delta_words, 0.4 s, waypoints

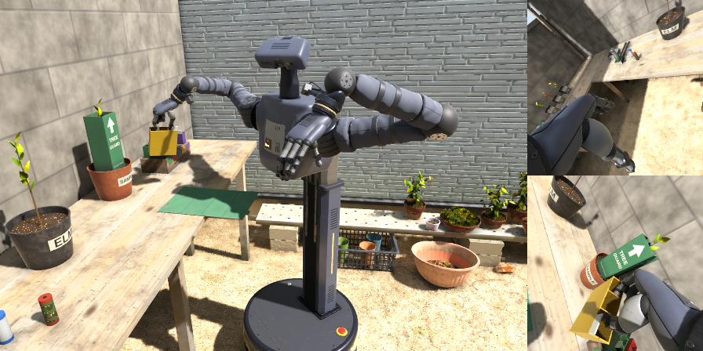R -447 416 1550, -21 96 18, -90 -12 -41, 22, tips 15 20 124, 15 70 125, 7 45 63, -11 43 56, -22 41 51. L 78 338 848, 0 100 0, 84 0 54, 96, tips 15 12 123, 21 -106 124, 4 -106 125, -13 -107 122, -28 -104 102. Base. Camera 688, -1 39 92, 100 4 0

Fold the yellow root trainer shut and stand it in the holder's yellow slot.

R left 7 up 19 away 120 tipnear 4 cw 11 tipright 3 close 15t500508499i501493499m500500500r500500500l500500500 L right 0
